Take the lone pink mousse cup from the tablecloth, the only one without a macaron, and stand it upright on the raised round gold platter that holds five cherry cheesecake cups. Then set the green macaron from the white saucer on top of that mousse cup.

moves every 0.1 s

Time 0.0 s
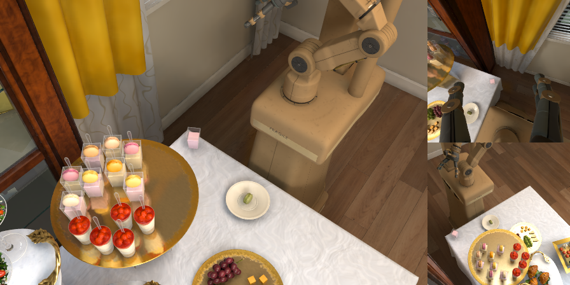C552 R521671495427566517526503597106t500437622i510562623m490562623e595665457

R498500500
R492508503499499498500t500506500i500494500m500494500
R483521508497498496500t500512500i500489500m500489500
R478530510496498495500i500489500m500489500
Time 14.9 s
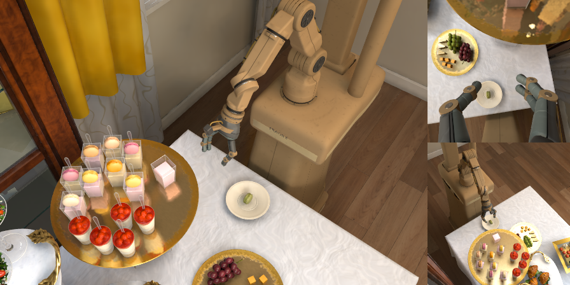C552 R497738420469590469430500571055t500465622i510534623m490534623e544652466

R528544509502496497500
R524542506502497497500
R518534505502497498500
R515528504502498498500
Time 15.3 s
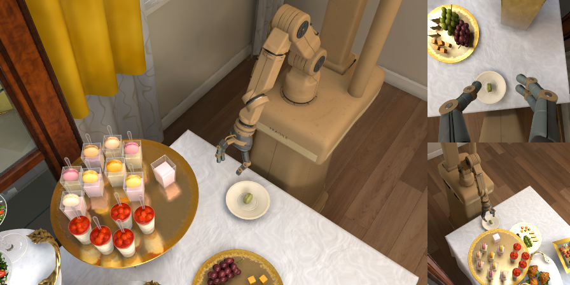C552 R507755423473592470427500568055t500465622i510534623m490534623e540656460

R516528503501498498500
R519535504501497498500
R523542506502496498500
R523543507502496498500
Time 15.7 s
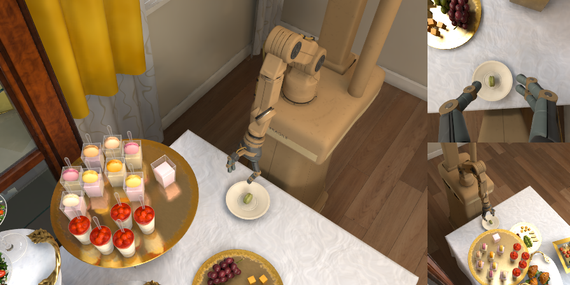C552 R515769425476593471424500565055t500465622i510534623m490534623e536664451

R522540507501497498500
R519535506501497499500
R516529505
R511521504500499500500
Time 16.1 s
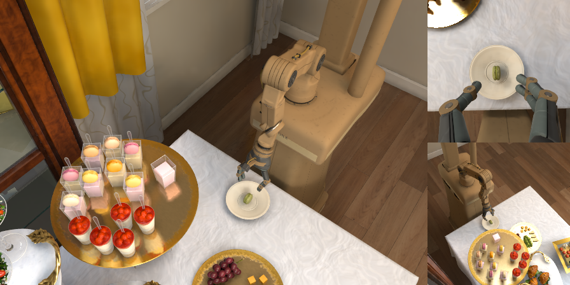C552 R525786427478593472421500562055t500465622i510534623m490534623e535679440

R506513503499499500500
R503506501
hold
R499500500
hold
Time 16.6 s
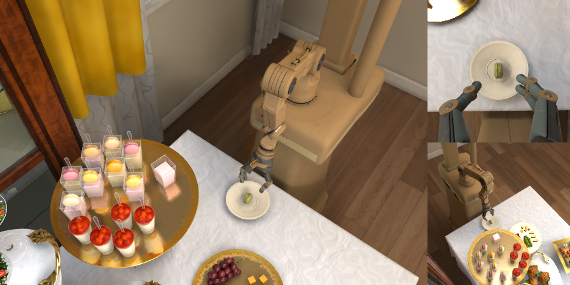C552 R526788428478593471421500561055t500465622i510534623m490534623e535683438

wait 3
R499499499
hold
R499500500
hold
hold
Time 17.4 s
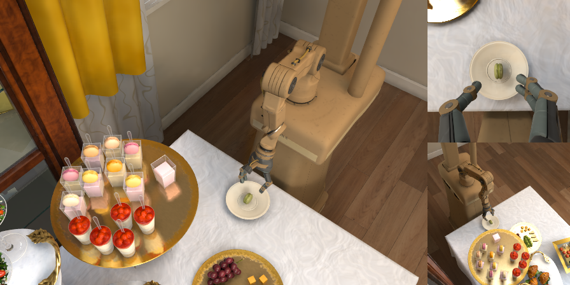C552 R526788427478593471421500561055t500465622i510534623m490534623e535682438

R498506499t500506500i500494500m500494500
R496513497t500511500i500489500m500489500
R495518495500501500500t500503500i500498500m500498500
R495521495t500508499i500494499m500494499
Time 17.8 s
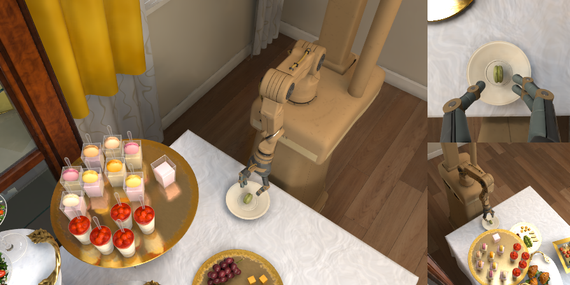C552 R525793426478593471421500562041t500472622i510527624m490527623e534688437

R496518496t500503500i500496500m500496500
R497514497500501500500i500497500m500497500
R497511497t500507499i500493499m500493499
R497508497t500500501i500499500m500499500
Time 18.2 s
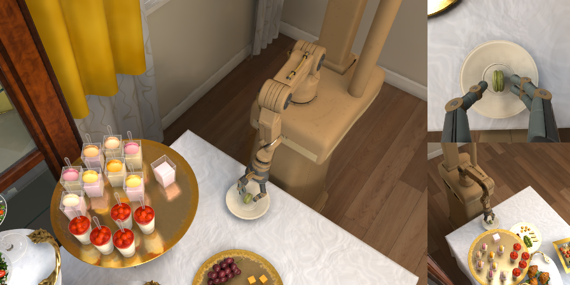C552 R523800424477593472422500563034t500476622i510524623m490524623e533694435

R498504499t500505499i500495499m500496499
Rt500499500i500500501m500500501
hold
Ri500501500
Rt500502501i500497500m500497500
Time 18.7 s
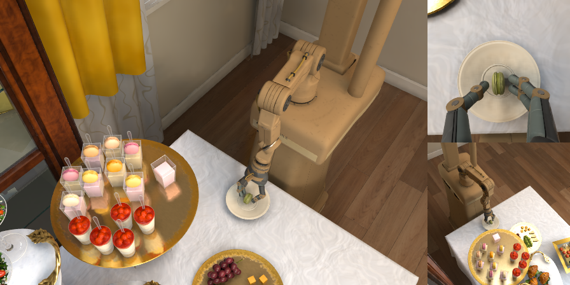C552 R523801424477593472422500563030t500477622i510522623m490522624e533695435

Rt500504501i500494500m500494500
Ri500495500
Rt500505500i500495500m500494500
Rt500506500i500494500m500494500
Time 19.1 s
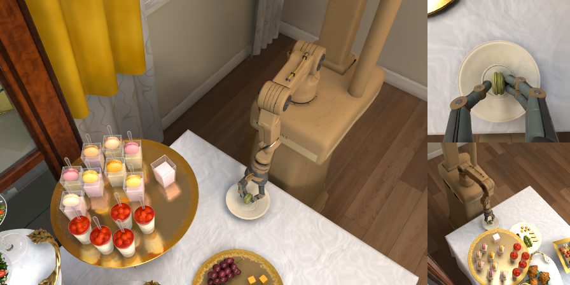C552 R523801424477593472422500563021t500481623i510517623m490517623e533695435

Rt500506500m500494500
Rt500501500i500497500m500499500
Rt500505498i500497498m500496498
R499499500t500507497i500495498m500494498
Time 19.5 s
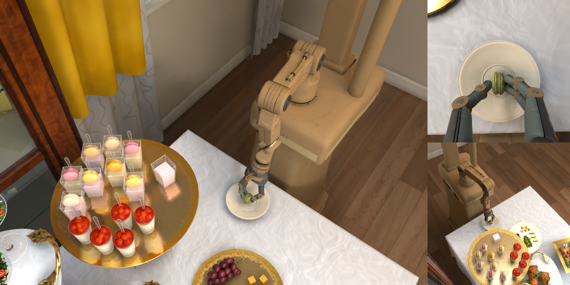C552 R523801424477593472422500563018t500483623i510515624m490515624e533695435

R499494500i500496498m500494498
R499486500t500508497i500495498m500494498
R497476500m500493498
R495468499
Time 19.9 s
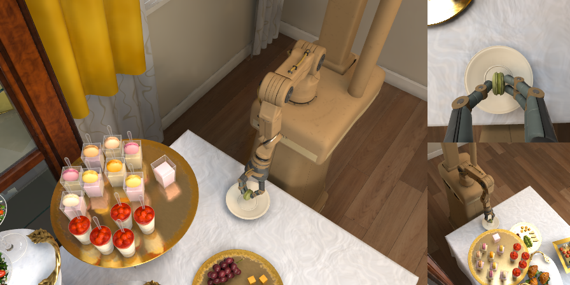C552 R522793424477593472422500563016t500484622i510514623m490515624e533689437

R491461497
R487455495499501500500
R483453493498502500500
R480452493497502500500
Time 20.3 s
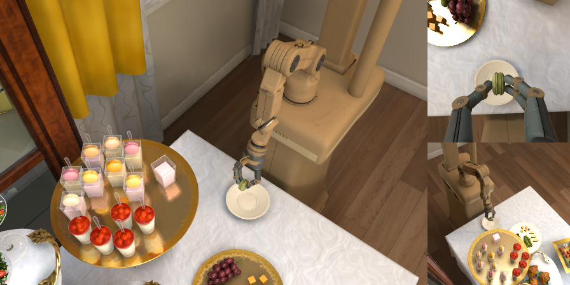C552 R517773421477593470423502564016t500484622i510514623m490515624e535671445

R479452493497502501500
R479452492498501502500
R478452492499501502500
R477452492498502502500
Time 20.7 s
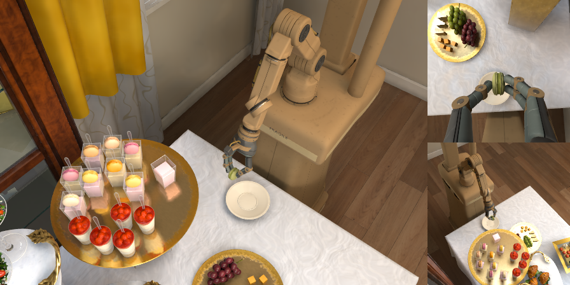C552 R508752418474591468425501566016t500484622i510514623m490515624e541657458

R477452492498502502500
R477452493498501502500
R475452492498502503500
R473454491498503503500
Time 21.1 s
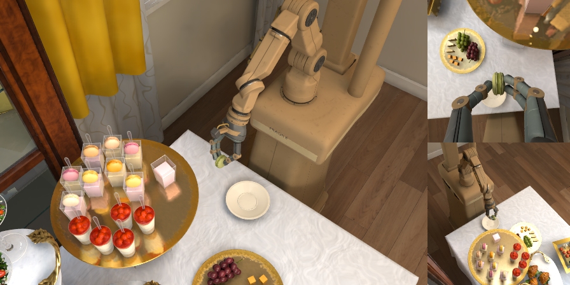C552 R500733415470589466426501567016t500484622i510514623m490515624e545652466

R471456491498504503500
R468459491497505503500
R466465492497505503500
R465470492497505504500
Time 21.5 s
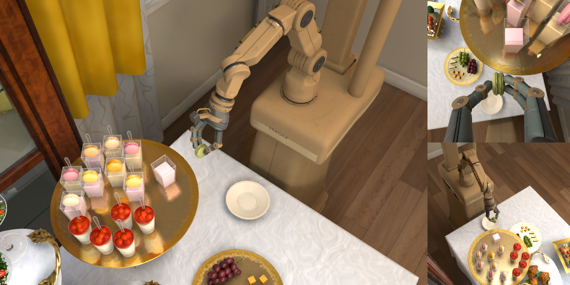C552 R486715411465587465431501572016t500484622i510514623m490515624e543652466

R467478492498504503500
R470486494498503502500
R477492496499502502500
R484495497
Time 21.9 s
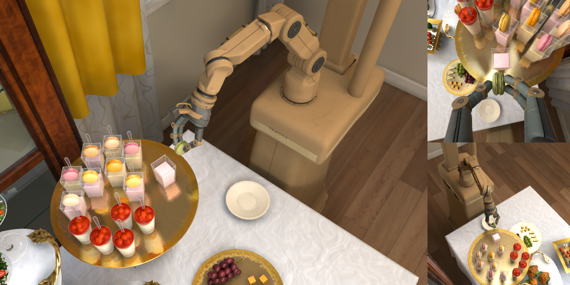C552 R473708408461585466434500575016t500484622i510514623m490515624e537657462

R492497498
R497499500
hold
hold
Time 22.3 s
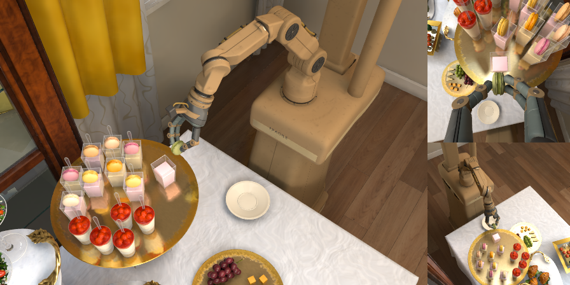C552 R472707408460585465434500575016t500484622i510514623m490515624e535658461

R494502495
R488504490
R482506486500501500500
R479507483
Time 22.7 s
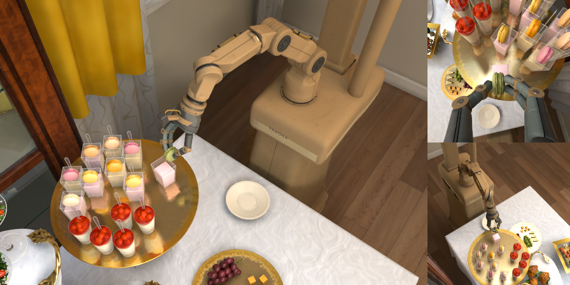C552 R467709403460585466435500576016t500484622i510514623m490515624e531664457

R484511487500500499500
R490513493
R495511497501500500500
R498508499501500499500
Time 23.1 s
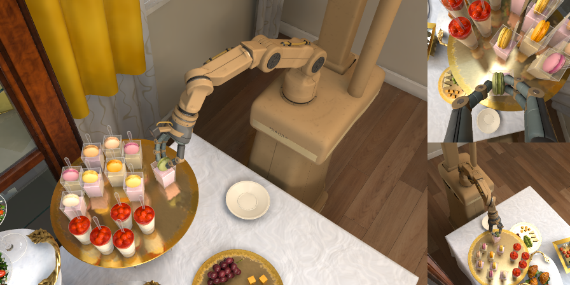C552 R463714399461586467435500576016t500484622i510514623m490515624e525673453

R498507499
R498507500
R499504500500500500500
R499501501
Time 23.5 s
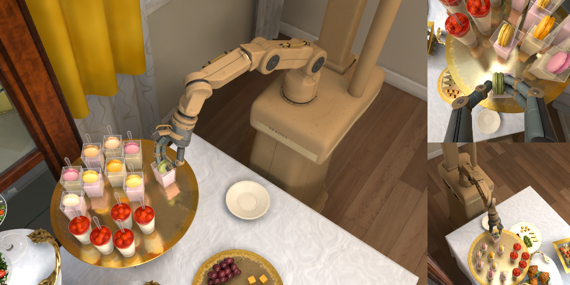C552 R463716399462586467435500576016t500484622i510514623m490515624e525674452

hold
hold
Rt500505499i500497500m500494498
Rt500502500i500499500m500498500
Rt500499500i500501500m500501500
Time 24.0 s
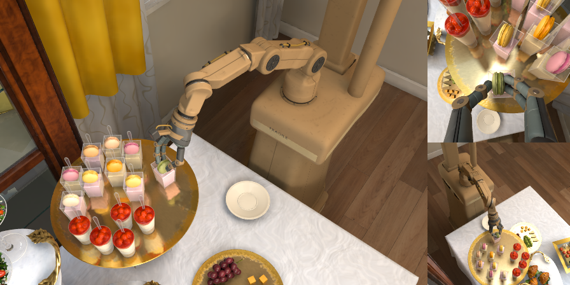C552 R463716399462586467435500576017t500483623i510515623m490515624e525674452

Rt500499500m500502500
Rt500498500i500502500m500502500
Rt500498500i500503500m500503500
Rt500497500i500503500
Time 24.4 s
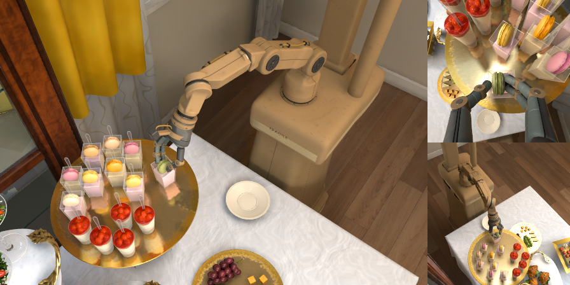C552 R463717399462586467435500576021t500482623i510517623m490517624e525674452

hold
Rt500498500i500501500
hold
Rt500501500
hold
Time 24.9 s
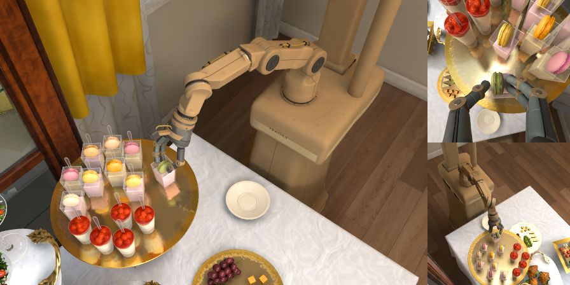C552 R463717399462586467435500576025t500479623i510518623m490518624e525674452

hold
hold
hold
hold
hold
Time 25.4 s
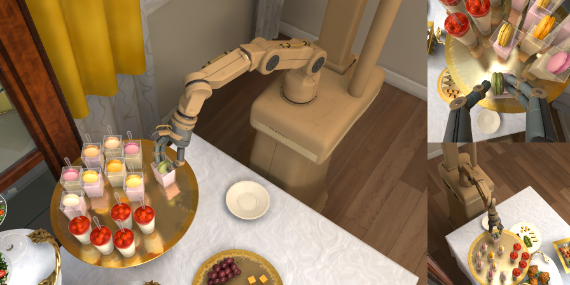C552 R463717399462586467435500576024t500480623i510518623m490518624e525674452

R502494503t500496500i500504500m500506500
R505486506t500490499i500510500m500511499
R508480509t500485499i500515500m500515499
R511476511t500485499i500515500m500514499
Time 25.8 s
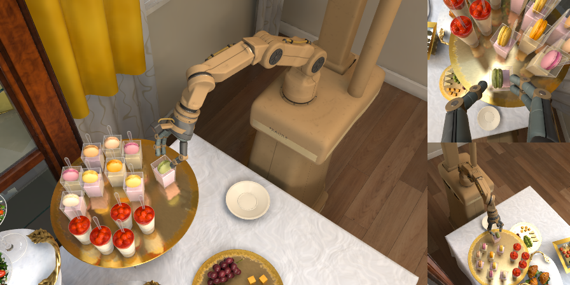C552 R465711401462586467435500576040t500472622i510526623m490527623e527670454

R513477512t500490500
R512481511
R508486508
R505491505
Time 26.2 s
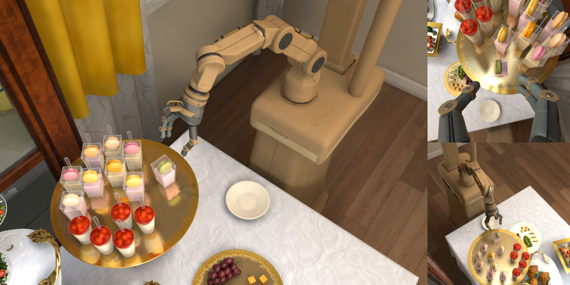C552 R470703405462586467435500576059t500463622i510536623m490536623e532662458

R502496503
hold
hold
hold
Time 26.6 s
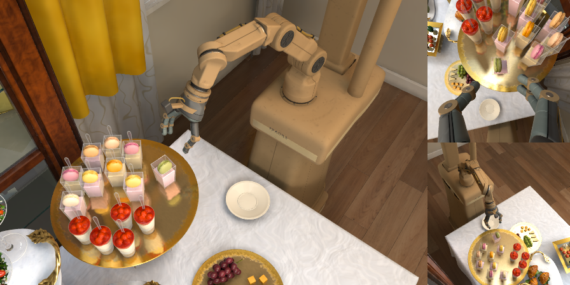C552 R471701406462586467435500576060t500462622i510536623m490536623e533661459

hold
hold
hold
hold
